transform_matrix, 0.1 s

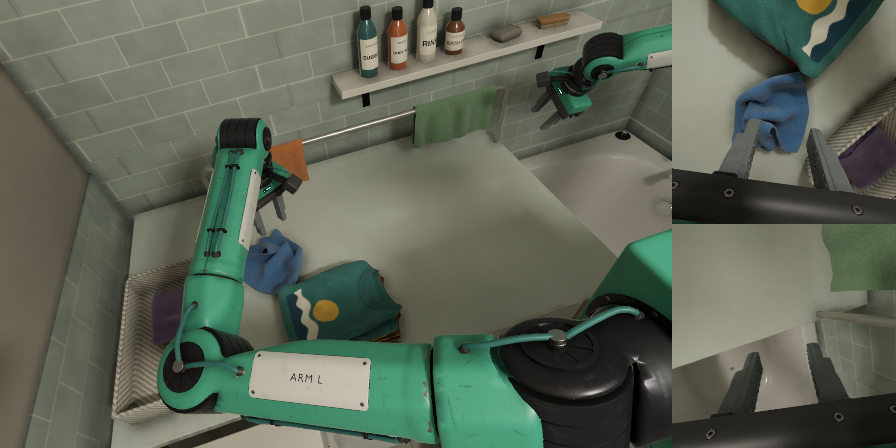R 698 -239 204, 43 10 -90, 90 -5 43, 43. L 585 487 239, -1 4 -100, -51 86 4, 45. Base. Camera 4 440 820, 66 -10 -74, -29 -95 -13
right matrix: 0.001 0.903 0.430 0.698 0.994 -0.046 0.095 -0.239 0.106 0.428 -0.898 0.204; gripper: 0.043
left matrix: -0.863 -0.505 -0.008 0.585 -0.505 0.862 0.036 0.487 -0.012 0.035 -0.999 0.239; gripper: 0.045
base: 0.000 0.000 0.000

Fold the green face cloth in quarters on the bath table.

right matrix: 0.001 0.903 0.431 0.700 0.994 -0.047 0.096 -0.235 0.107 0.428 -0.897 0.208
left matrix: -0.931 -0.364 -0.004 0.592 -0.364 0.930 0.055 0.460 -0.017 0.052 -0.998 0.242
base: 0.000 0.000 -0.001
